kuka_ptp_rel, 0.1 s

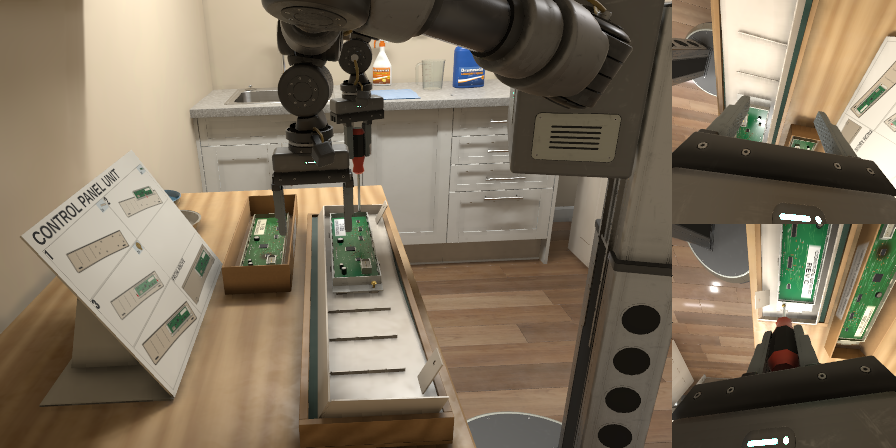R joints 121 10 -125 116 -52 16 -113, 451 -105 207, -1 -1 -100, 82 58 -1, 28. L joints 116 46 -118 129 -73 9 97, 419 309 201, -2 1 -100, 95 30 -1, 91. Torso joints 775. Base. Camera 171 1025 516, 26 -88 -38, -96 -27 -3

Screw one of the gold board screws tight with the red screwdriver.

R: PTP_REL {A1 -0.09, A2 -0.02, A3 -0.34, A4 -0.12, A5 0.39, A6 -0.03, A7 -6.81}
R: GRIP(0.0)
L: PTP_REL {A1 -0.02, A2 -0.06, A3 0.00, A4 -0.06, A5 0.00, A6 0.02, A7 0.00}
